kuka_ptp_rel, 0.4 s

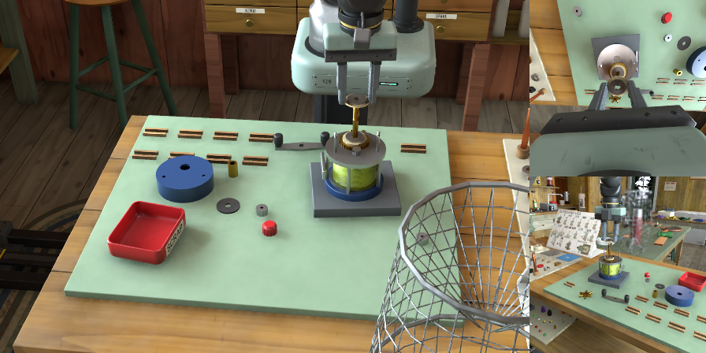R joints 17 27 32 87 -15 71 9, 576 57 204, 0 0 -100, 15 -99 0, 37. Torso joints 436. Base. Camera 1685 81 855, -79 -13 -59, -14 99 -3

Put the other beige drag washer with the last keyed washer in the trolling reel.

PTP_REL {A1 -0.13, A2 0.29, A3 -0.18, A4 0.77, A5 -0.18, A6 -1.03, A7 0.22}
GRIP(31.3)
